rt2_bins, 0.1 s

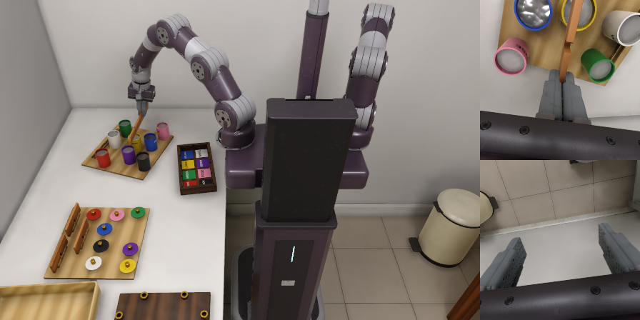R 310 -273 112, 0 0 -100, 0 100 0, 94. L 367 563 142, 3 13 -99, 12 98 13, 6. Base. Camera -959 191 1072, 74 -1 -67, -1 -100 1

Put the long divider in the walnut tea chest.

0 128 128 128 128 128 128 0 128 108 128 125 129 135 246 128 128 128
